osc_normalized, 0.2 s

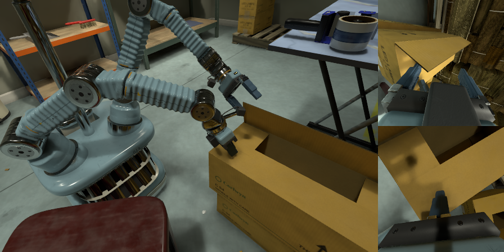R 591 256 456, 31 30 -90, 90 -40 18, 0. L 555 404 561, 85 -7 -52, 52 -4 85, 94. Camera 835 -176 983, -55 53 -64, 73 67 -7

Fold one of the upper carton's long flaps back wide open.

[0.000, 0.000, 0.000, 0.000, 0.000, 0.000, 1.00, 0.013, 0.236, -0.008, 0.000, -0.026, 0.045, -1.00]
